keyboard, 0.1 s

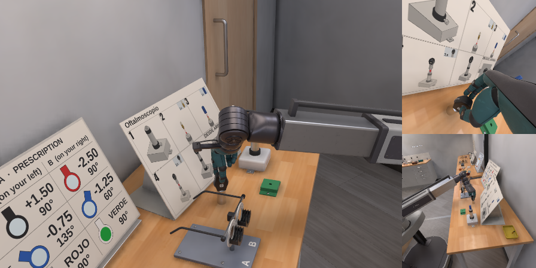R 24 552 866, 0 100 0, -15 0 99, 25, tips 15 27 122, 24 67 123, 6 68 123, -9 31 78, -19 32 70. Base. Camera 646, -2 44 90, 100 5 0

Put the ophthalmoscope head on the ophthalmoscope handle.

> f5 x23
